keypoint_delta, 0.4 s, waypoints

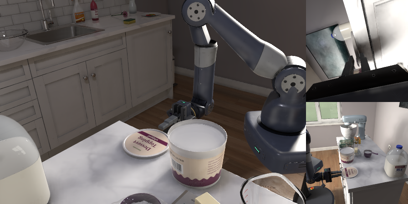R 9 480 751, -67 0 -74, 0 100 0, 20. Camera 487, -2 45 89, 100 5 0

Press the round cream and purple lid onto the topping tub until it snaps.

R495500494500519500500480500
